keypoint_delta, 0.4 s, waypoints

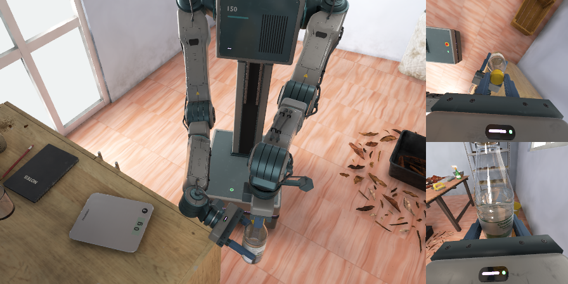R 116 896 433, 83 26 -49, -50 1 -86, 62. L 110 752 436, 0 100 0, -16 0 -99, 31. Camera 982, 0 74 67, 100 0 0

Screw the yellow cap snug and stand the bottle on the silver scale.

R500498501498501495503500503 L500502501467501529532501471
